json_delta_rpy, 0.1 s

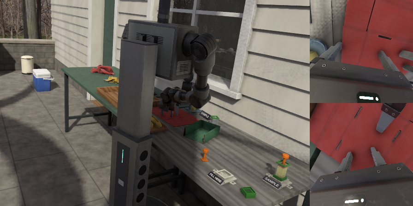R 393 178 18, 41 24 -88, 50 -86 0, 56. L 534 137 14, -2 1 -100, -97 25 2, 110. Base. Camera -1097 -1023 724, 71 63 -31, 69 -72 9

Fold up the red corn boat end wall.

{"left": {"position": {"x": -0.4, "y": 0.9, "z": 2.0}}}
